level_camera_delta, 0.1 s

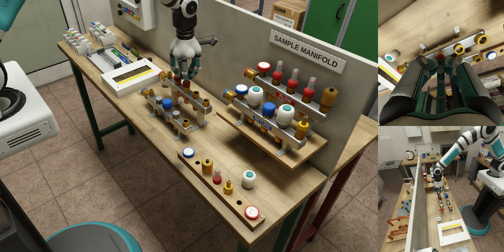R -20 581 903, 0 100 0, -66 0 -75, 11, tips 0 -14 146, 12 -4 145, 7 10 146, -9 11 146, -14 -5 146. Base. Camera 768, -1 68 74, 100 2 0

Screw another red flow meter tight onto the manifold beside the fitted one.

R500499500500499500499t500500499i499499500l499501500 B500500500
